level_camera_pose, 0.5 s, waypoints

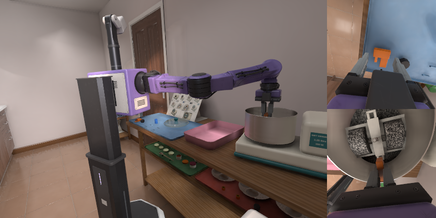R 467 232 742, 0 100 0, 76 0 -65, 15. L -276 399 1612, 0 100 0, 66 0 -75, 72. Base. Camera 463, -2 22 98, 100 7 0
R617558435500600500576500435015 L431600653500600500566500425072 B500500500

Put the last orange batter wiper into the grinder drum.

R617562435500600500576500435000 L431610652500600499566500425069
